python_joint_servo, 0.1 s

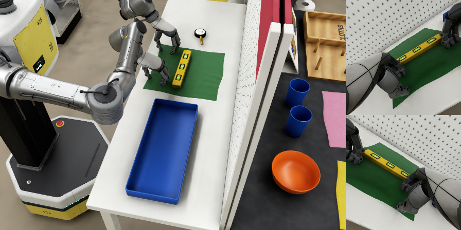R joints 81 22 -68 104 -135 95 -83, 537 112 20, 3 10 -99, 100 -4 2, 40, tips 14 23 134, 24 79 135, 6 79 136, -11 79 131. L joints 54 88 -73 139 37 -55 84, 541 294 20, 2 -11 -99, -100 4 -3, 34, tips 15 -26 134, 25 -75 135, 6 -76 135, -11 -76 131. Torso joints 571. Base. Camera 812 -878 988, -13 63 -76, 98 20 0
right.servo_j([1.421, 0.387, -1.191, 1.813, -2.352, 1.649, -1.451])
right.gripper.move(0.040)
right.move_thumb(0.014, 0.023, 0.134)
right.move_index(0.024, 0.079, 0.135)
right.move_middle(0.006, 0.079, 0.136)
right.move_ring(-0.011, 0.079, 0.131)
left.servo_j([0.940, 1.534, -1.270, 2.427, 0.640, -0.953, 1.469])
left.gripper.move(0.034)
left.move_thumb(0.015, -0.026, 0.134)
left.move_index(0.025, -0.075, 0.135)
left.move_middle(0.006, -0.076, 0.135)
left.move_ring(-0.011, -0.076, 0.131)
torso.move(0.571)
base.move(0.000, 0.000, 0.000)

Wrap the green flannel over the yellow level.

right.servo_j([1.414, 0.383, -1.200, 1.809, -2.361, 1.642, -1.448])
right.gripper.move(0.033)
right.move_thumb(0.014, 0.028, 0.133)
right.move_index(0.024, 0.076, 0.135)
right.move_middle(0.006, 0.077, 0.135)
right.move_ring(-0.012, 0.077, 0.131)
left.servo_j([0.927, 1.525, -1.274, 2.424, 0.620, -0.956, 1.475])
left.move_thumb(0.014, -0.026, 0.134)
